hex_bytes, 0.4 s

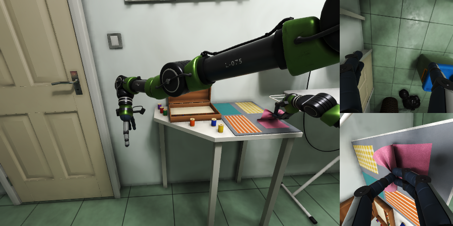R 551 358 777, -4 76 64, 5 64 -76, 0, tips 0 -10 144, 12 1 145, -12 1 145. L -205 382 661, 0 100 0, 7 0 -100, 126, tips 0 75 145, 12 -74 147, -12 -74 147. Base. Camera 1200, -1 39 92, 100 4 0

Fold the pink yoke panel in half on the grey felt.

7FC83D81987E8087FBFFF8008008008008008008008008008048047FE800800800000800800800800800800800800800800800800
